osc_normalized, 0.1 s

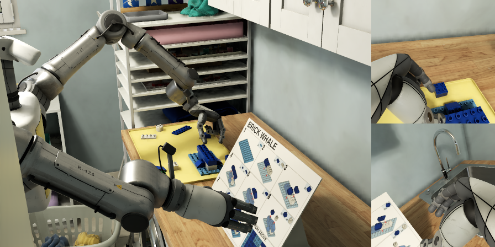R 537 -513 245, 67 47 -57, 57 -82 0, 49, tips 13 18 134, 25 83 135, 7 84 136, -11 84 131. L 711 214 83, -8 -58 -81, -99 -4 12, 26, tips 14 -21 134, 17 -80 135, 7 -47 80, -11 -44 71. Base. Camera 220 -1362 796, 22 90 -36, 97 -25 -4

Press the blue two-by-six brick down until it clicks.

[0.000, 0.000, 0.000, 0.000, 0.000, 0.000, 0.05, 0.000, 0.000, 0.000, 0.000, 0.000, 0.000, 0.000, 0.000, 0.000, 0.000, 0.000, 0.000, 0.000, 0.000, 0.000, 0.000, 0.000, 0.000, 0.49, 0.000, 0.000, 0.000, 0.000, 0.000, 0.000, 0.000, 0.000, 0.000, 0.000, 0.000, 0.000, 0.000, 0.000, 0.000]
